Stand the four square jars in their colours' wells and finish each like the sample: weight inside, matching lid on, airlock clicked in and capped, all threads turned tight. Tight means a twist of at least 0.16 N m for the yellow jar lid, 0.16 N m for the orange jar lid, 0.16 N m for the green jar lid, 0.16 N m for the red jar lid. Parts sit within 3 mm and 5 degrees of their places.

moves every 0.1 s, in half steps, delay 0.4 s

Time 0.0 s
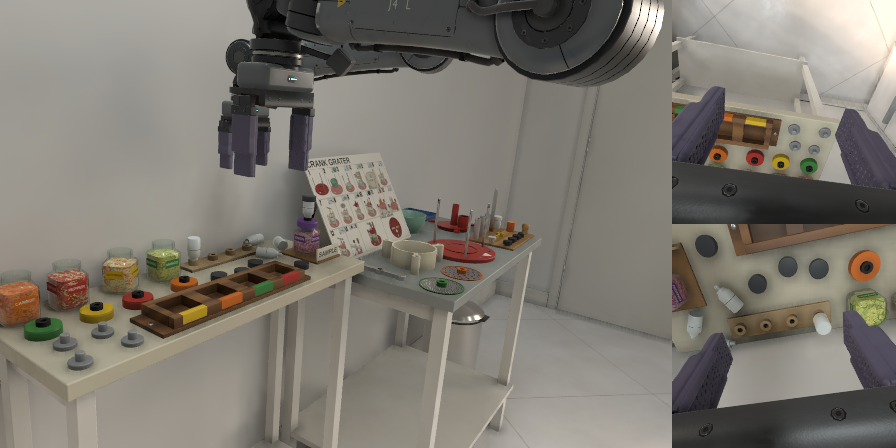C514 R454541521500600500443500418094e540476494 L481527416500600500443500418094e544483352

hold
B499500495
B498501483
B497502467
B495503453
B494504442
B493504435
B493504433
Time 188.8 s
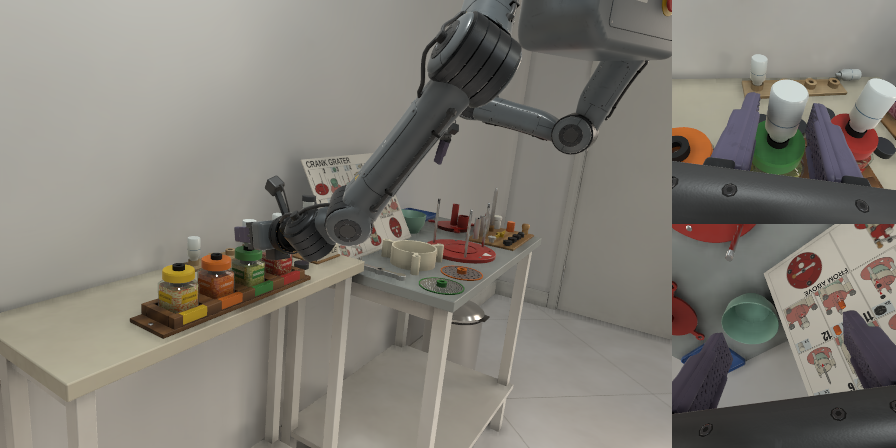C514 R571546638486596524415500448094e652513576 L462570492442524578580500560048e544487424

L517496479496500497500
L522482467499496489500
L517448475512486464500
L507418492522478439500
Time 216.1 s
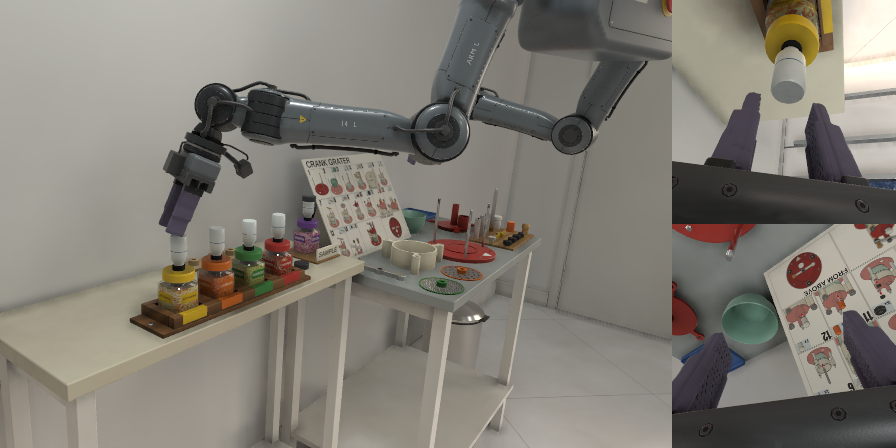C514 R571546638486596524415500448094e652513576 L435561455468593481551500414040e543514468

hold
hold
hold
hold
hold
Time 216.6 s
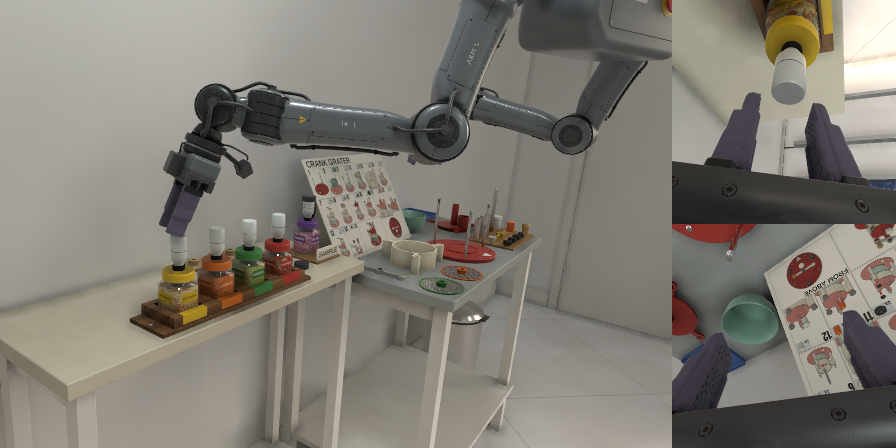C514 R571546638486596524415500448094e652513576 L435561456468593481551500414037e543514468

hold
hold
L500506500
L500510500
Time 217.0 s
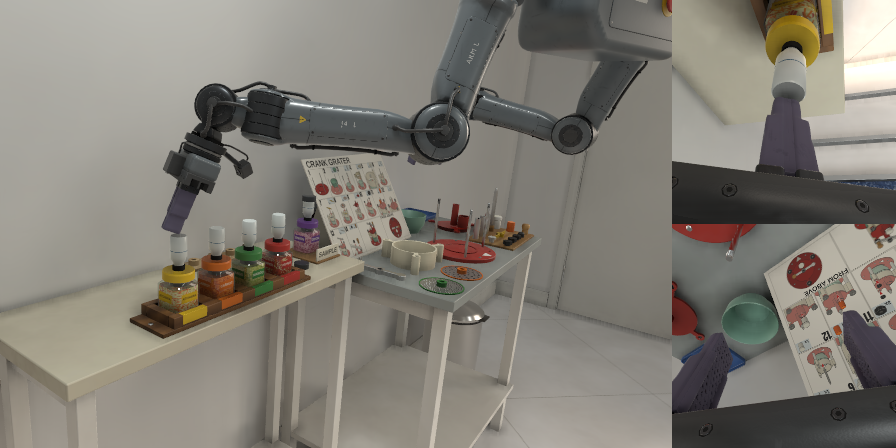C514 R571546638486596524415500448094e652513576 L435561456468593481551500414000e543514468

L502512499
L502514499
L502518499
L504520500
L507516501
L508512503
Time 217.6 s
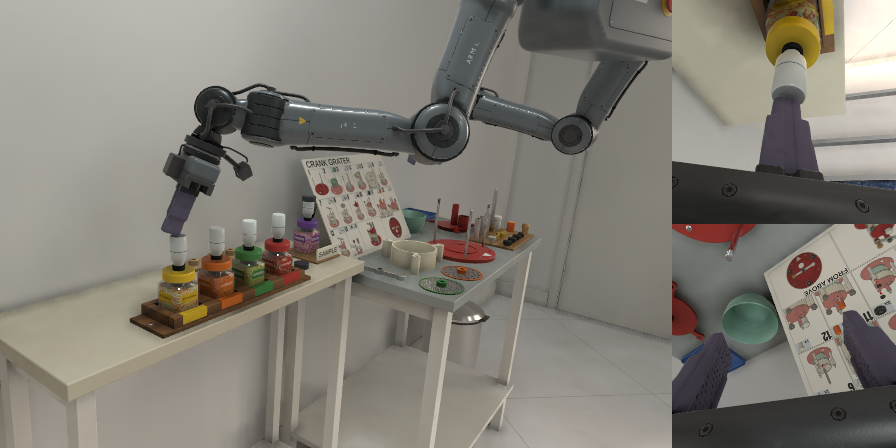C514 R571546638486596524415500448094e652513576 L435562455468593481551500414000e543514468

L505506502
L503502501
L503496501
L500494500
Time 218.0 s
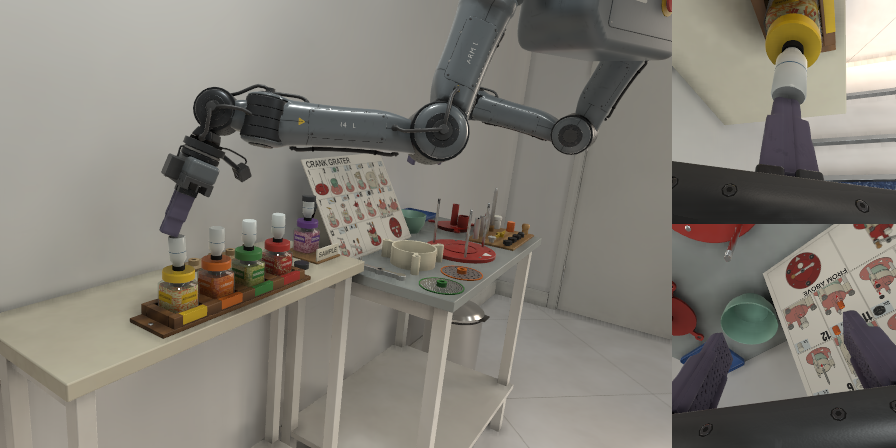C514 R570546638486596523415500448094e652513576 L434562455467593481551500414000e543514468

hold
hold
hold
L500500500500500500540
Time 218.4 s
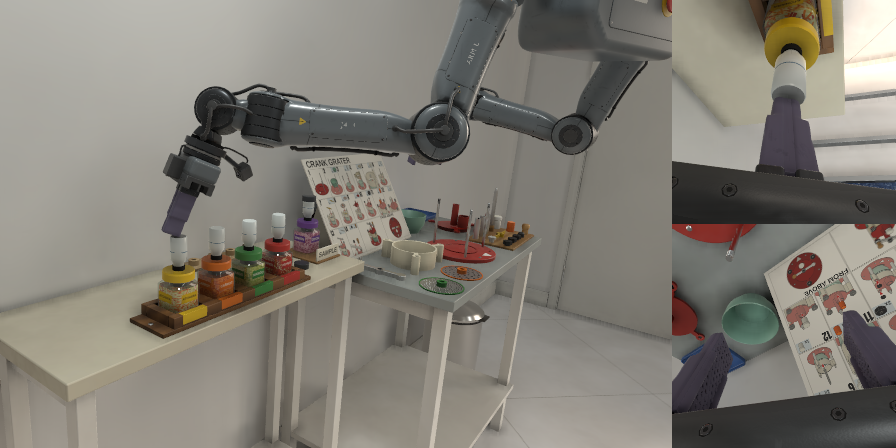C514 R571546638486596524415500448094e652513576 L435562456468593481551500414000e543514468

L500500500500500500540
L500500500500500500540
L500500500500500500538
hold
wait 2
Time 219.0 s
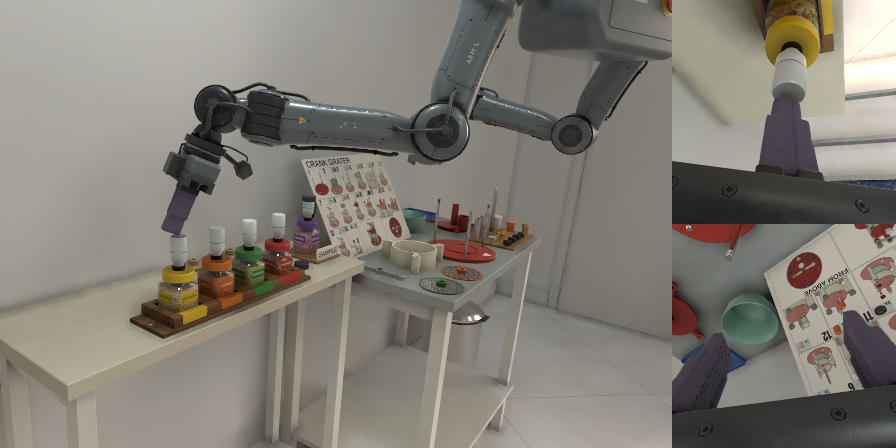C514 R571546638486596524415500448094e652513576 L435561456468593481551500414003e543514468

hold
L504496509
L510488531500502500500
L517486556501504497500
L525492581502506495500
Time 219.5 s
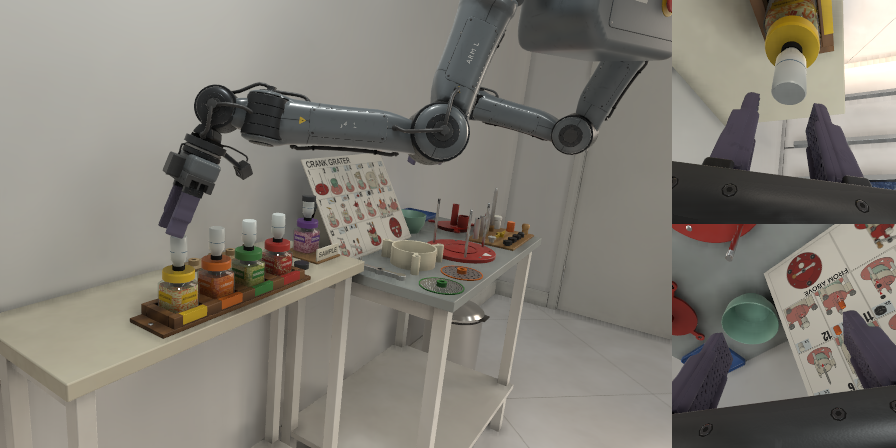C514 R571546638486596524415500448094e652513576 L435561456468593481551500414041e543514468

L530498597503506492500
L533500599503506492500
L530504598504508494500
L530510598504508494500
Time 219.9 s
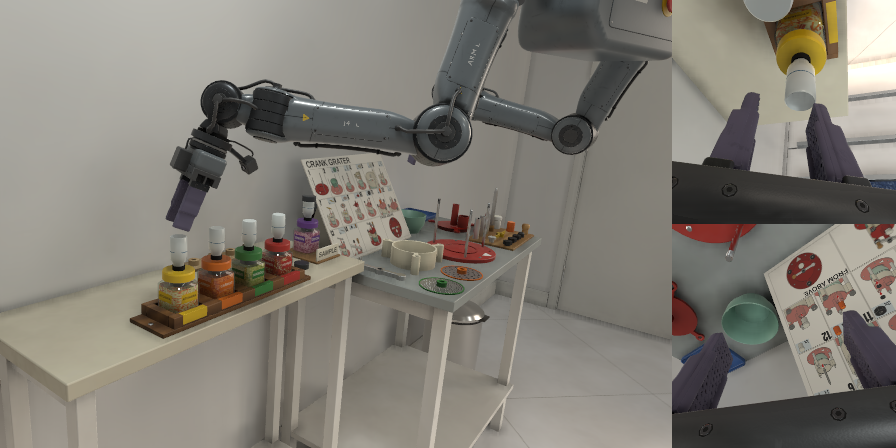C514 R571546638486596523415500448094e652513576 L437559460468593481550500413041e545515469

L525524596504506494500
L519544588504506494500
L511564572504508494500
L503582554504508494500
